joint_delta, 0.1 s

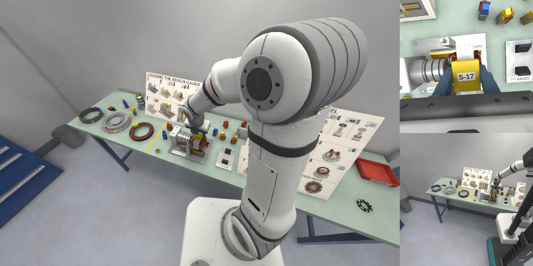R joints -32 12 125 -22 34 -114, 458 194 148, 27 -8 -96, -29 -96 0, 44. Torso joints 506. Base. Head 4 49. Camera 2 157 684, 65 5 -76, 8 -100 0

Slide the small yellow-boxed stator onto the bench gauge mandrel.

R485511484499507514490 B500500500 E499500
